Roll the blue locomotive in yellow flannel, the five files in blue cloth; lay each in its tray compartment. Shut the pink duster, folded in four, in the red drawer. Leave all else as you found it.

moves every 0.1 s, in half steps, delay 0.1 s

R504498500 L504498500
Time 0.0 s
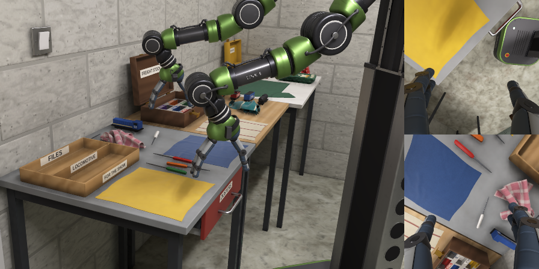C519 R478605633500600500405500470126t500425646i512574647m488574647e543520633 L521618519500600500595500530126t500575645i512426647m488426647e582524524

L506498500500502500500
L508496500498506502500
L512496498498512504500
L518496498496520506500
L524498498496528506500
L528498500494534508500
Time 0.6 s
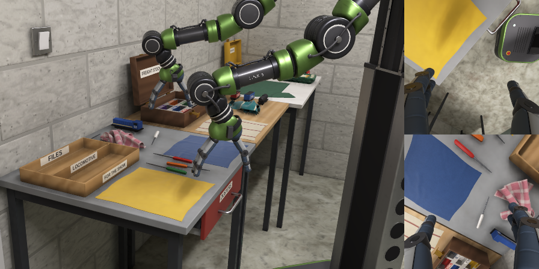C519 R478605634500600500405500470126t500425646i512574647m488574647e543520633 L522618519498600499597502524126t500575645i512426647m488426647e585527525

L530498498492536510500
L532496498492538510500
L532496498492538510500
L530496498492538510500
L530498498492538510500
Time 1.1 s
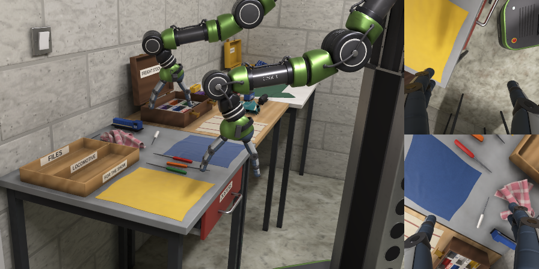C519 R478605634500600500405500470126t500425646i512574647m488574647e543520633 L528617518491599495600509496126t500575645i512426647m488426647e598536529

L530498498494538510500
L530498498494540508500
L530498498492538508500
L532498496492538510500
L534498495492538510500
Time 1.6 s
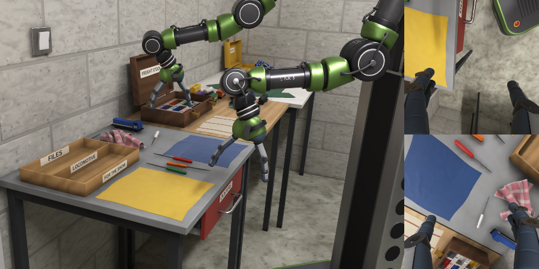C519 R478605634500600500405500470126t500425646i512574647m488574647e543520633 L534617518482598494593515467126t500575645i512426647m488426647e612541531

L536498495492540508500
L540496495492540506500
L544496495494540504500
L548496495494538502500
L550496495494538502500
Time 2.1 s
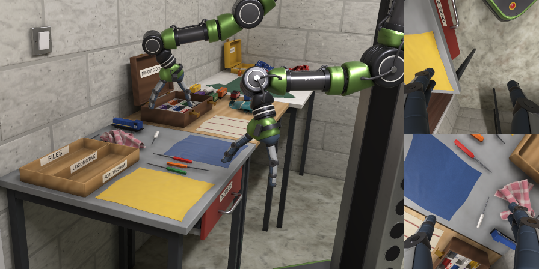C519 R478605634500600500405500470126t500425646i512574647m488574647e543520633 L541617517475597496578517440126t500575645i512426647m488426647e627545532

L550496495492540502500
L550496493492540502500
L550498493492540500500
L552498493494540500500
L552496495494540500500
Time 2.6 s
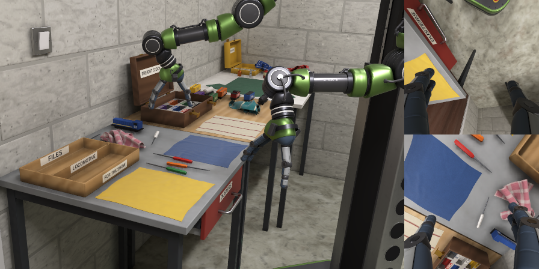C519 R478605634500600500405500470126t500425646i512574647m488574647e543520633 L552616516473596498556514418126t500575645i512426647m488426647e642545532

L552496495494540502500
L550496495492538502500
L550496495492538502500
L550496495492540502500
L552496493494540502500
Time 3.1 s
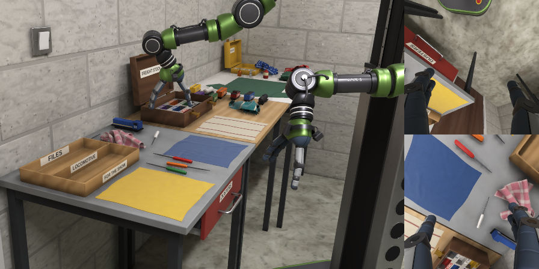C519 R478605634500600500405500470126t500425646i512574647m488574647e543520633 L562615516473596502529510405126t500575645i512426647m488426647e658544532

L550496493494540502500
L550496495494540500500
L550498495492540500500
L552498495492540502500
L552496495494538502500
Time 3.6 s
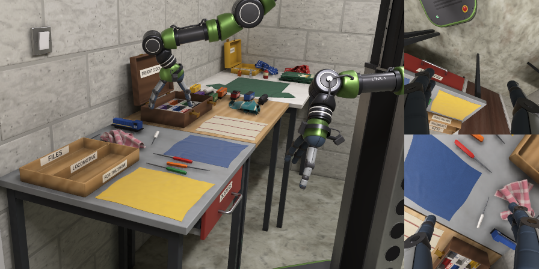C519 R478605634500600500405500470126t500425646i512574647m488574647e543520633 L573615515474596505498505400126t500575645i512426647m488426647e672540534

L552496495494538502500
L550496495494538502500
L548498495492538502500
L542496495494534502500
L534498495496526500500
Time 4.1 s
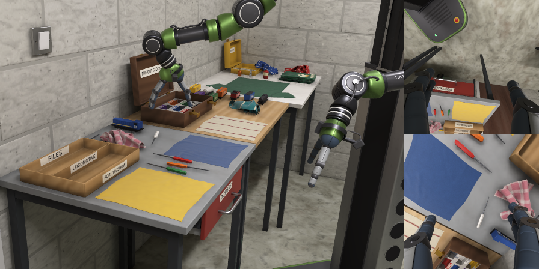C519 R478605633500600500405500470126t500425646i512574647m488574647e543520633 L584614514475596508469500405126t500575645i512426647m488426647e685534539

L524498498496518500500
L516498498498512500500
hold
hold
hold
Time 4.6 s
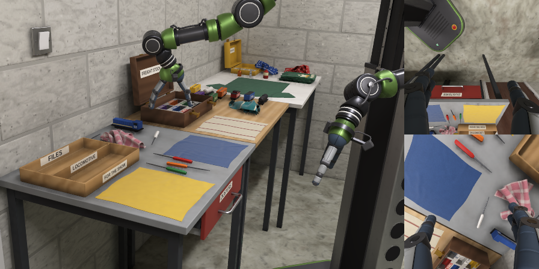C519 R478605634500600500405500470126t500425646i512574647m488574647e542520633 L589614513476597509456498410126t500575645i512426647m488426647e689531545

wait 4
L504500502
hold
L504500500
hold
hold
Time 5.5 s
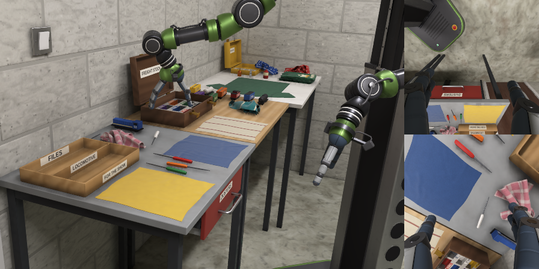C519 R478605634500600500405500470126t500425646i512574647m488574647e543520633 L589614513476597510456498410126t500575645i512426647m488426647e689531545

hold
B502502498
B506507491
B511515483
B517523474
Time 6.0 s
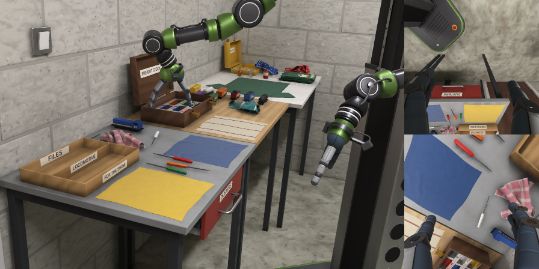C519 R478605635500600500404500472126t500425646i512574647m488574647e542520633 L587614513476597510454497411126t500575645i512426647m488426647e688531544

B523530467
B528535460
B532540453
B536544448
B539548444
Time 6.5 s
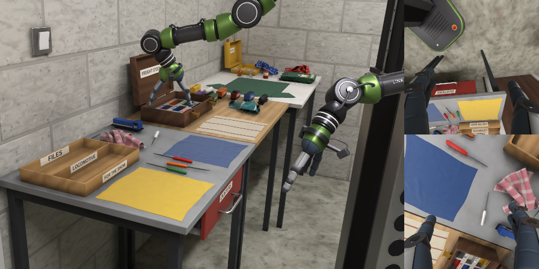C519 R478605636500600500401500486126t500425646i512574647m488574647e541520626 L567614499478597513441498419126t500575645i512426647m488426647e673531519

R500498500 B542550440
B543552438
B543552438
B543552438
B542551440
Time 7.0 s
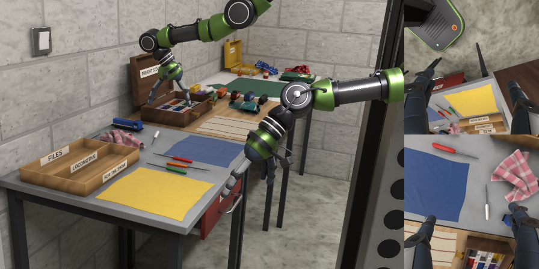C519 R476605640500600500400500509126t500425646i512574647m488574647e536520616 L532614486482597518424498435126t500575645i512426647m488426647e640531481

B540548443
B537545447
B533541451
B529536457
B524530465
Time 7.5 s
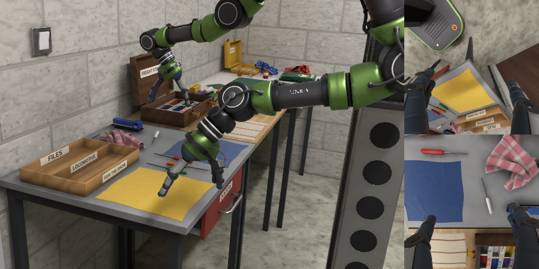C519 R476605644500600500405500530126t500425646i512574647m488574647e530520608 L499614482486597522412498452126t500575645i512426647m488426647e603531454

B519524473
B513517480
B507510488
hold
hold
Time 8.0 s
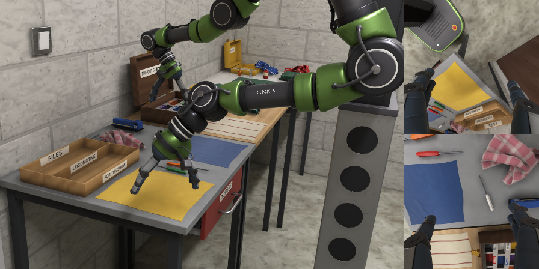C519 R476605645500600500407500537126t500425646i512574647m488574647e527520604 L486614482488597523409498459126t500575645i512426647m488426647e584531444

hold
hold
hold
hold
hold
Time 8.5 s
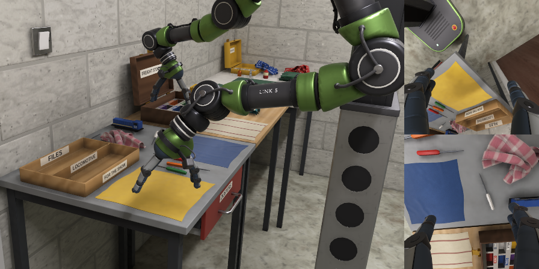C519 R477605646500600500407500537126t500425646i512574647m488574647e527520605 L487614482487597522409498459126t500575645i512426647m488426647e584531444

hold
hold
hold
hold
hold
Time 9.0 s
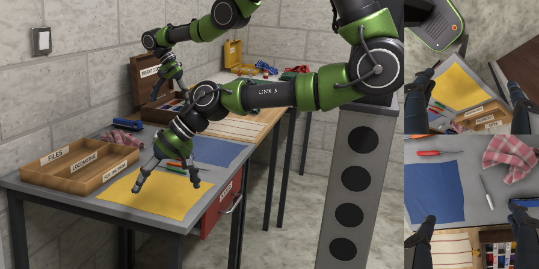C519 R477605645500600500407500537126t500425646i512574647m488574647e527520605 L487614482487597523409498459126t500575645i512426647m488426647e584531444

R500498500502496502500t500502500i500498500m500498500
R498498500502492504500t500511500i500489500m500489500
R498500502504486506500t500512500i500488500m500488500
R494500504508478510500t500511499i500489499m500489499
R494500506510472512500t500510499i500490499m500490499
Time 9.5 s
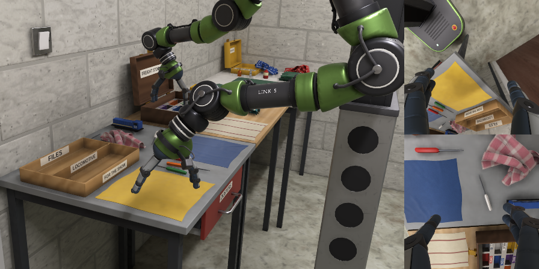C519 R476605646498600501405497532110t500436646i512563647m488563647e528521604 L486614482488597523409498459126t500575645i512426647m488426647e584531444

R492502508512466514500t500511500i500489500m500489500
R488500510512464516500t500512500i500488500m500488500
R488502510512464516500t500512500i500488500m500488500
R488502510512464516500t500507500i500495500m500495500
R490502510512464516500t500502500i500498500m500498500
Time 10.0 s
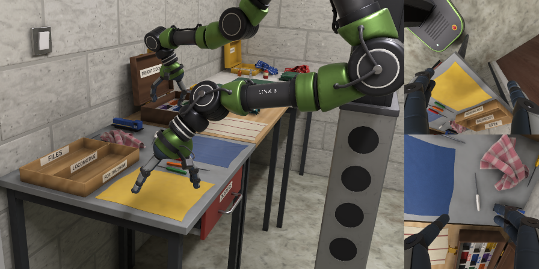C519 R473606648485599507401485506077t500452645i512546646m488546646e533527598 L487614482488597523409498459126t500575645i512426647m488426647e584531444

R488502510514462514500t500505500i500496500m500496500
R488502512514462510500t500515499i500488500m500488500
R484502514514462508500t500504500i500497500m500497500
R480504516516464506500t500498500i500501500m500501500
R478504518518464504500
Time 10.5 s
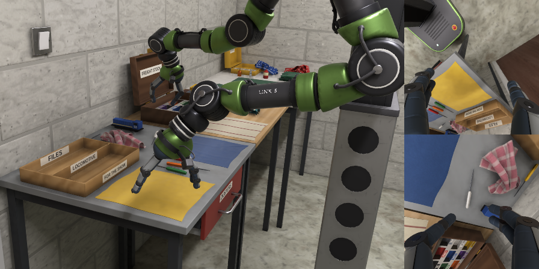C519 R470607652474596511406477476061t500462645i512539647m488539647e538531594 L487614482488597523409498459126t500575645i512426647m488426647e584531444

R478504518518462502500t500496500
R478504518518462502500
R480504518516462502500
R480504518518462502500
R478504518518462502500
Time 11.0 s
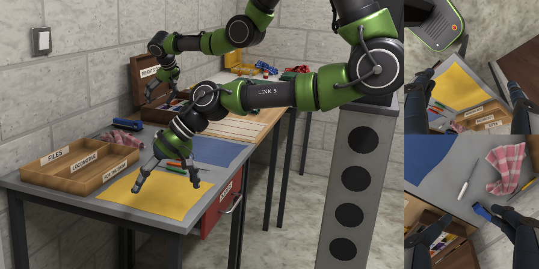C519 R465608656469594515417481447069t500456645i512543647m488543647e538532593 L486614482488597523409498459126t500575645i512426647m488426647e584531444

R478504518518462502500
R478504518518462502500
R478504518518462502500
R480504520518462502500
R480502520518462502500
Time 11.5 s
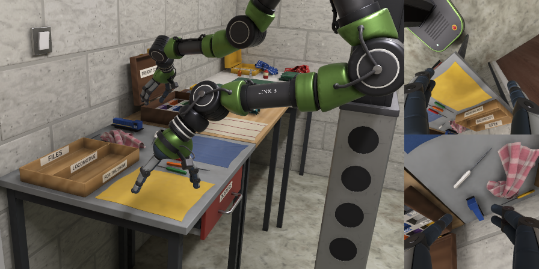C519 R459609660463591517437489424069t500456645i512543647m488543647e539532592 L487614482488597523409498459126t500575645i512426647m488426647e584531444

R480504518516464502500
R480504516516466502500
R482502516514470502500
R488500512510478502500
R492500508508484502500
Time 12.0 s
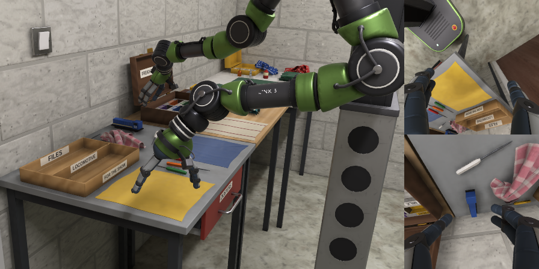C519 R454610664458589517459498409069t500456645i512543647m488543647e539532593 L487614482488597523409498459126t500575645i512426647m488426647e584531444

hold
hold
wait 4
R502496498
hold
hold
